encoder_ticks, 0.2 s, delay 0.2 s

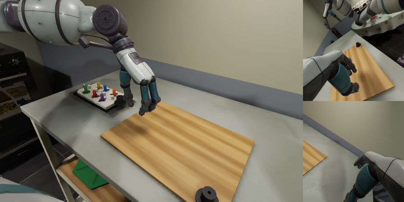R joints 10 67 83 126 80 -115 25, 383 -622 231, 1 0 -100, 94 -34 0, 119, tips 21 -14 152, 30 130 154, 6 130 155. L joints 139 29 -94 110 122 -57 -35, 575 -120 90, 0 1 -100, 33 94 1, 36, tips 21 -30 153, 34 -86 155, 9 -86 154. Torso joints 275. Camera 175 -281 362, 83 24 -51, 29 -96 3
2167,2806,2995,3480,2958,744,2333,119,21,-14,152,30,130,154,6,130,155,3635,2373,979,3295,3433,1395,1649,36,21,-30,153,34,-86,155,9,-86,154,275

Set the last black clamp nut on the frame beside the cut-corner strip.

2166,2804,2994,3481,2956,746,2332,119,21,-14,152,30,130,154,6,130,155,3706,2288,928,3374,3307,1544,1950,36,21,-30,153,34,-86,155,9,-86,155,278
